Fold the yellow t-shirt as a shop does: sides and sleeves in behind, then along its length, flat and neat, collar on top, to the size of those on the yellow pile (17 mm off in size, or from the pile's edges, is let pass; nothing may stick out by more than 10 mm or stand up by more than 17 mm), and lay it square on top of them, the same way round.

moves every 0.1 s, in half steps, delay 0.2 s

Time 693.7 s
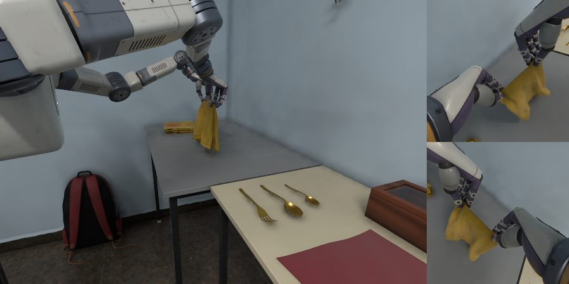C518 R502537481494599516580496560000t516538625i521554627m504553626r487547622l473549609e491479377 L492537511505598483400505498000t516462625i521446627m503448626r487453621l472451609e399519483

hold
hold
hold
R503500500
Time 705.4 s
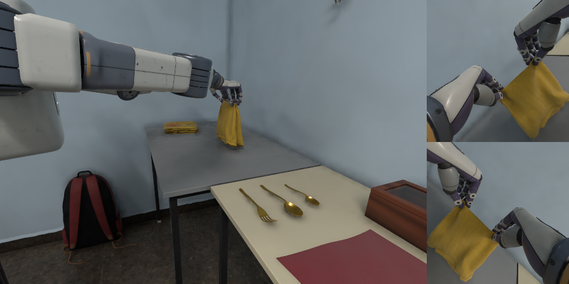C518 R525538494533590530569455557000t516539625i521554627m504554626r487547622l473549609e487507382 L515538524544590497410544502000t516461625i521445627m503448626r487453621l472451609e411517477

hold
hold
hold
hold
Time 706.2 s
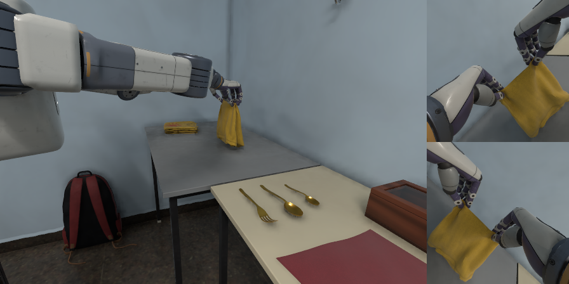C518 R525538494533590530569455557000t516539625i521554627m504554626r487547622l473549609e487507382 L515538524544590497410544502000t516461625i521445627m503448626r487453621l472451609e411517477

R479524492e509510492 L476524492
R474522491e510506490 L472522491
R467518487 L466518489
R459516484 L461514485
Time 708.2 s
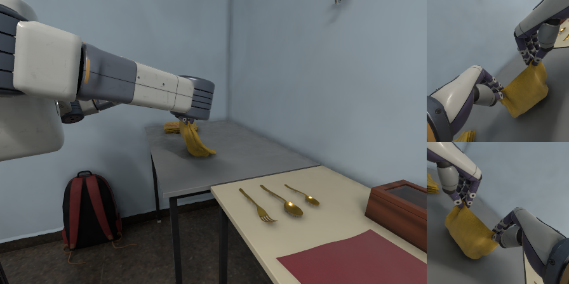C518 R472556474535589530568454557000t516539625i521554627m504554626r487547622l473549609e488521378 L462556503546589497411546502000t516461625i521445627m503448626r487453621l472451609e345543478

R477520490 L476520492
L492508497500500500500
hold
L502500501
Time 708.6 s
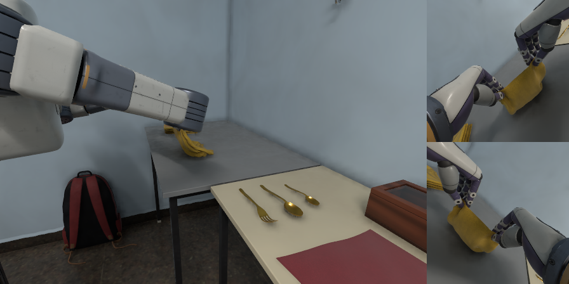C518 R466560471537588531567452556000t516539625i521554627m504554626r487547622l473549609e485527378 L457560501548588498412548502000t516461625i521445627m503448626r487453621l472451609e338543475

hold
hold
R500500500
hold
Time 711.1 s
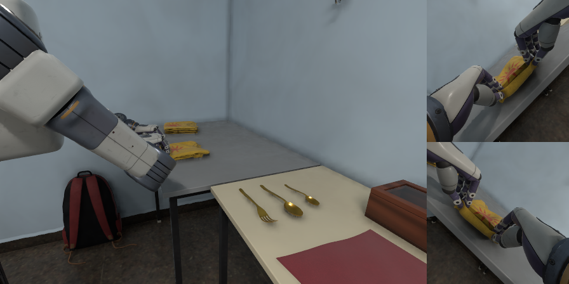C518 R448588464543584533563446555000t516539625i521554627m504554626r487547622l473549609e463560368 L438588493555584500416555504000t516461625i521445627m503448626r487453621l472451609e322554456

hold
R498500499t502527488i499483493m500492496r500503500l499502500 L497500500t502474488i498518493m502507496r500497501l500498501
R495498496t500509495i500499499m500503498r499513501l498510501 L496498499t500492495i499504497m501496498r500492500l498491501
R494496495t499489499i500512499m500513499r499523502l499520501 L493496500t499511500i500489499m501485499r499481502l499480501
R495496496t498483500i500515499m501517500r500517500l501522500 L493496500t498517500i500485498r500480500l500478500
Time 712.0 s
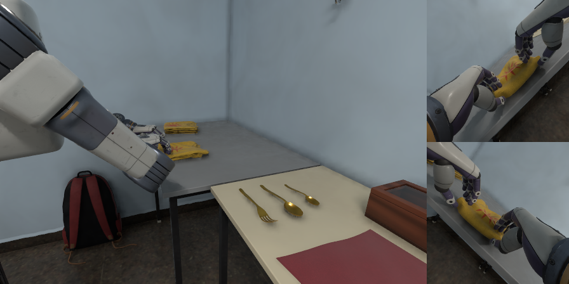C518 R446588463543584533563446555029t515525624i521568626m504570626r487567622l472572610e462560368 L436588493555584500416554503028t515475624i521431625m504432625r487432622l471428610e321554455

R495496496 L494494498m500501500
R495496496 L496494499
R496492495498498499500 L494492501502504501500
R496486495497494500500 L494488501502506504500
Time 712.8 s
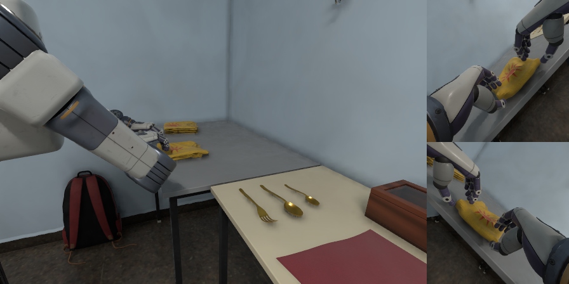C518 R444584461541585534561447558034t515522624i521571625m504571626r487572621l472574609e465560366 L433584493553585499415553508033t515478624i521429626m504429625r488429622l472426609e318550457

R512478491495488504500 L500478510501510506500
R514476491495486504500e537484488 L503476512502512507500
R517476490495486504500 L506478515502512507500
R523476490495486504500 L510478517502512507500
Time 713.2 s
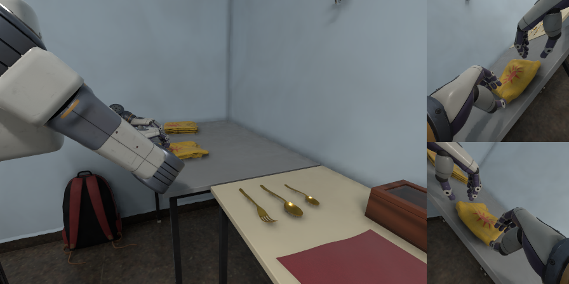C518 R446580459536587534557451566034t515522624i521571625m504571626r487572621l472574609e472558364 L433579495549587497414549514033t515478624i521429626m504429625r488429622l472426609e320546462

R527478491495484504500 L514478518502512507500
R532478491495484504500 L519478522502512507500
R538480493494484505500 L522480524502512507500
R544482495494484505500 L526480525502512507500
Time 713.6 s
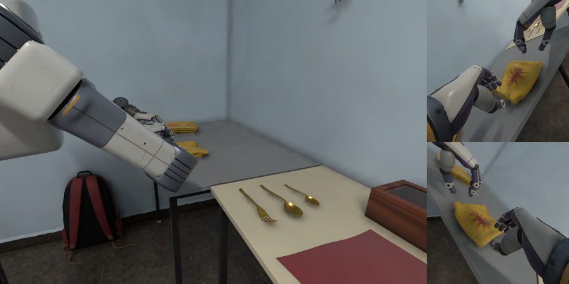C518 R450575457530589535551454573034t515522624i521571625m504571626r487572621l472574609e478555361 L435575498544589494413545522033t515478624i521429626m504429625r488429622l472426609e323543467

R547482498494484505500 L531482526502512507500
R550484497495484504500e549468472 L533486525501512508500
R553486500495484504500 L536488525504512508500
R556488502495484506500 L539488525504512508500
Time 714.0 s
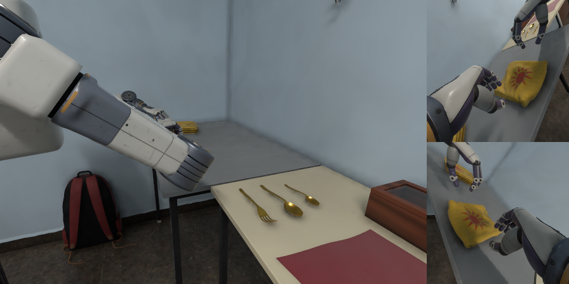C518 R460571456522592533542460581034t515522624i521571625m504571626r487572621l472574609e490549353 L441571504538592492413539532033t515478624i521429626m504429625r488429622l472426609e337542475

R558490503495484506500 L543490525502512507500
R559490505495486504500 L543492525502510507500
R558494509495486504500 L545496524502510507500
R559496512495486504500e529464482 L546496522502510507500
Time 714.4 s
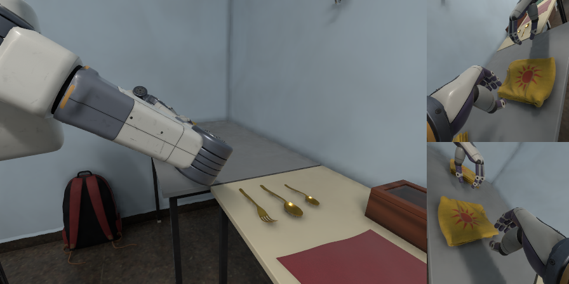C518 R472568456515594532533465587034t515522624i521571625m504571626r487572621l472574609e498543347 L449569510532594490415533540033t515478624i521429626m504429625r488429622l472426609e352542480

R559500512495488504500e526464485 L547498521502510507500
R556500512498488503500e523468490 L546500519504510505500
R553502513498488503500 L544502515502508504500
R549502512496490502500 L540502513502508504500
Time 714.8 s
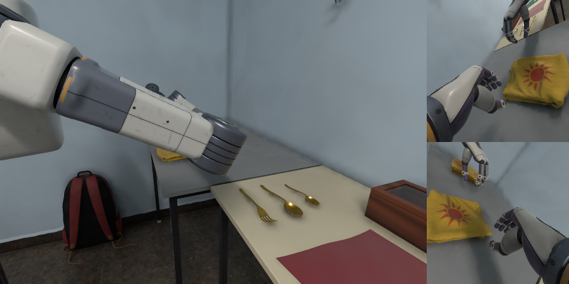C518 R484568459510595529526469592034t515522624i521571625m504571626r487572621l472574609e504535344 L459568514527596489416528547033t515478624i521429626m504429625r488429622l472426609e368539483

R546502512496492502500 L539502512502508504500
R537502511498492503500 L533504510502506504500
R522502507 L518502506
hold
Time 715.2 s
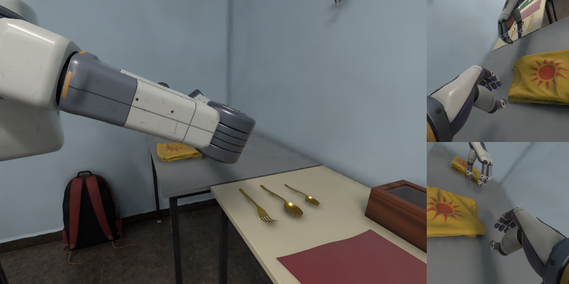C518 R494568462506596527519472594034t515522624i521571625m504571626r487572621l472574609e506530345 L467569517523597489419526552033t515478624i521429626m504429625r488429622l472426609e381534483

hold
hold
hold
hold
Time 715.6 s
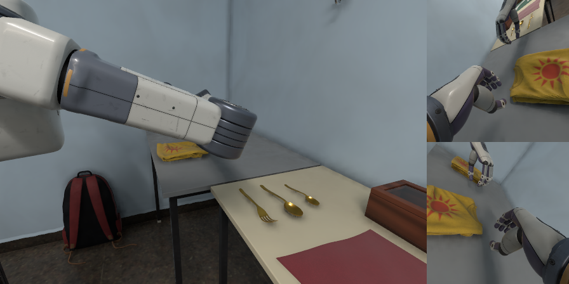C518 R496568462505596527518472594034t515522624i521571625m504571626r487572621l472574609e507530345 L469569518523597489419525553033t515478624i521429626m504429625r488429622l472426609e382534483

Lt505498500i500496500m500499501
Lt529484497i501478499m500486503r500495501l500499500
Lt548464485i503455492m500461502r498475502l497491499
Lt547446468i505438476m500433487r497456496l492473494
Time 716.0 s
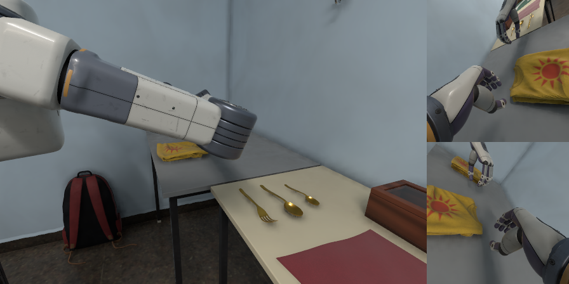C518 R496569462505596527518472594034t515522624i521571625m504571626r487572621l472574609e507530345 L469569518523597489419525553034t518477625i521427626m504428626r488429622l472426609e382534483

Lt521438457i505451474m500436477r496443483l490463486
Lt494448461i503474481m500458476r497456479l492466482
Lt484470478i501491491l496478484
Lt489490494i500496495m500493493r499490492l498489490
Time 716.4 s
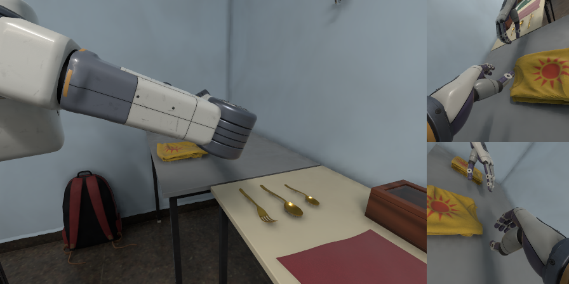C518 R496569462505596527518472594034t515522624i521571625m504571626r487572621l472574609e507530345 L469569518523597489419525553040t572416588i526363604m504358613r484376614l464395601e382534483

Lt495497499i500497497r500494494l498494493
Rt505502500i500504501m500501500 Lt498499500r500495495
Rt529516498i501519501m500512503r500505501l500501500 Lr500496496
Rt548536485i503548491m500542501r499522502l497510499
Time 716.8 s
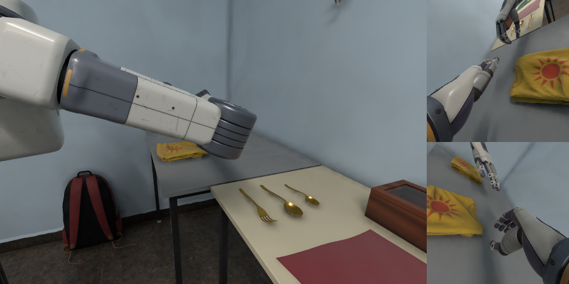C518 R496569462505596527518472594034t515522624i521571625m504571626r487572621l472574609e507530345 L469569518523597489419525553030t557397574i527357597m504346602r483359601l460379586e382534483

Rt547554469i505559479m500560492r497543496l492527494
Rt521562456i505550473m500562478r496557483l489540483
Rt495550462i503526481m500538480r497546480l492534482 Lt501500500
Rt487529477i501511490r498525485
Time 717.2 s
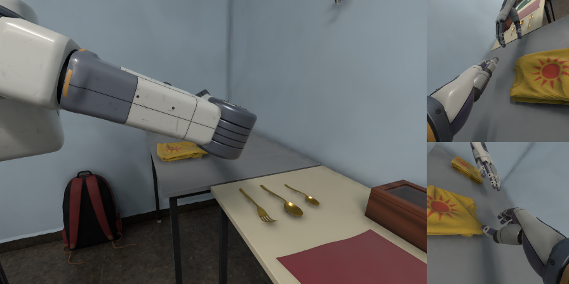C518 R496569462505596527518472594044t568563605i525624614m504620625r485603622l467591606e506530345 L469569518523597489419525553030t556396574i527356597m504346602r483355598l460378585e382534483

Ri500505495m500508492r499510492l499508493
Rt494504498m500506494r499508492l499506494
R500502497500498500500 L500504497t498499500
R498508493500496500500 L496510492500498500500
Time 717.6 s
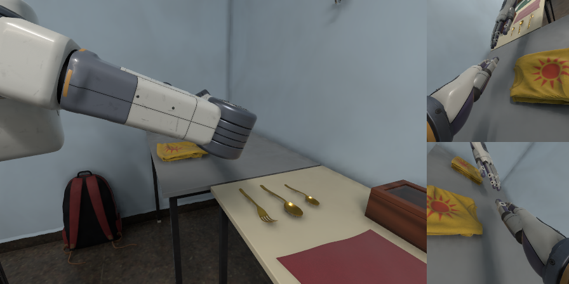C518 R496569462505596528518472594029t559602574i527643598m504649606r483639603l461619589e507530345 L469569518523597489419525553030t557397574i527356597m504346602r483355598l460378585e382534483

R498512489500494500500m500502499 L493516490498496499500
R498514486500492500500 L491520488497496498500t501500500
R499516484501492498500 L491522486498496496500
R499518484502492501500 L489524482498494496500
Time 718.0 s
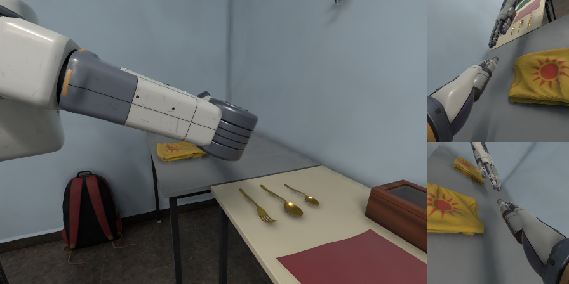C518 R496570460504596528515472595030t556604575i526643597m504653602r482645597l460623585e507530342 L468571516523597489418526551029t555396574i527356597m504346602r483355598l460378585e379537482

R499518484502490501500m501500499 L487526480497494498500t499500500
R499520482500488500500 L487528480497494498500e466518492
R497524480500488500500m500500499 L487530480496494495500
R497526480502488501500 L486532479496494495500
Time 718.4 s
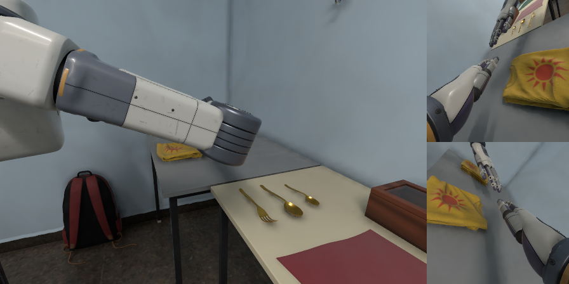C518 R495574457503596529508471595030t556604575i526643597m504653602r482645597l460623585e508531338 L465576512526596488417528547030t557397574i527356597m504346602r483355598l460378585e372542480

R497526480502488501500 L486532479496494495500t499499500
R500526480500488500500 L487530480497494498500
R499528482500488500500 L487532480497494498500t501500500
R499528482502488501500 L487530480496494495500t500500501
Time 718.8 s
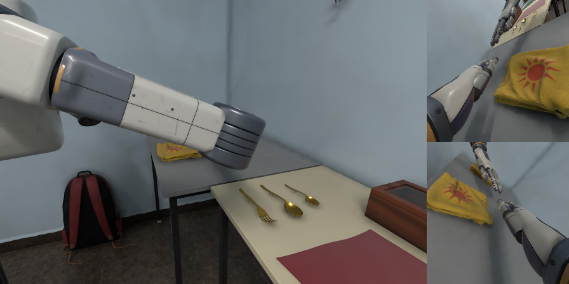C518 R495579453500596530501470596030t556604575i526643597m504653601r482645597l460623585e509531335 L463582508530595487416532543030t556396574i527356597m504346602r483355598l460378585e366546478

R497528480502486501500e508486489 L486530479496494495500t501500500
R497528480500486500500e509480494 L487528480497494498500
R499530482500486500500 L489526482497494498500t499500500
R498530483502486501500 L489522484498494496500t498499500
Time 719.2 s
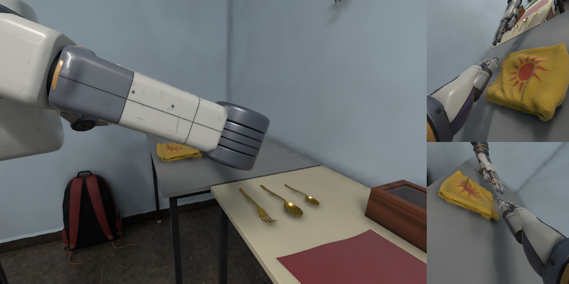C518 R494586449497595530490470595030t556604575i526643597m504653601r482645597l460623585e510528332 L460590503533593486415536538030t557396574i527356597m504346602r483355598l460378585e359552474

R498528486502488501500 L491522486t496499500
R498526489501488498500 L491518488498496499500t495498500
R498528489501486498500 L494520491t499500500
R498528489500486500500 L498526496t502501500
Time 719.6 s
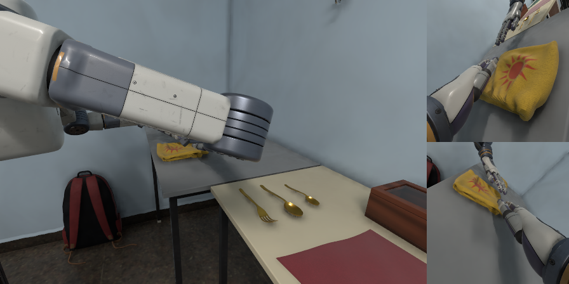C518 R494591446494595531482469593030t556604575i526643597m504653601r482645597l460623585e511527332 L458594500535593486414538535029t555396574i527356597m504346602r483355598l460378585e356554472

R500526490500488500500 L501530498
R499524492502488501500e488530493 L500530500
R499522494502490501500 L500524500
R498520496 L500520500
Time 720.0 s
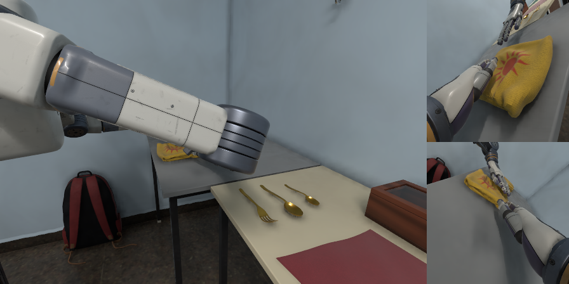C518 R493598443491595530472468591030t556604575i526643597m504653601r482645597l460623585e508534330 L458600499536592486414538533030t555396574i527356597m504346602r483355598l460378585e356556469

R497518498 L500514500
R497516498 L500512500
R500516500 L500508500
R500514500 L500506500
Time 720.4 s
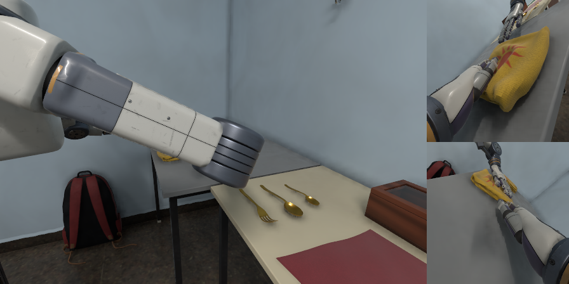C518 R493602442489595530469468589030t556604575i526643597m504653601r482645597l460623585e507537330 L457604499535592486414538533030t555396574i527356597m504346602r483355598l460378585e357557468

R500512500 L500504500
R499510502 L500504500
R499508502
hold
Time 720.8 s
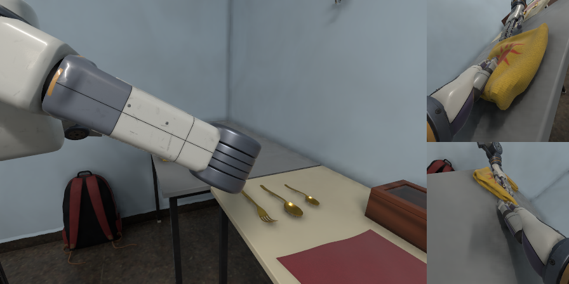C518 R493605442490595531469468589030t556604575i526643597m504653601r482645597l460623585e506539330 L458605499536592486414538533030t555396574i527356597m504346602r483355598l460378585e357558468

hold
hold
R499500504
R497498508 L500502500
R496498512 L500504500
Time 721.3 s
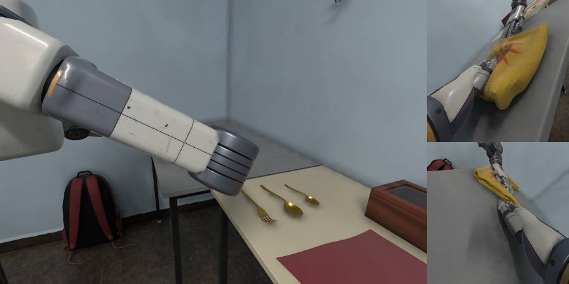C518 R492605442490595531469468590030t556604575i526643597m504653601r482645597l460623585e505540331 L458605499535592486414538533030t555396574i527356597m504346602r483355598l460378585e357558468

R495500514
R495502514502500501500 L500502500
R495502514
R495502514
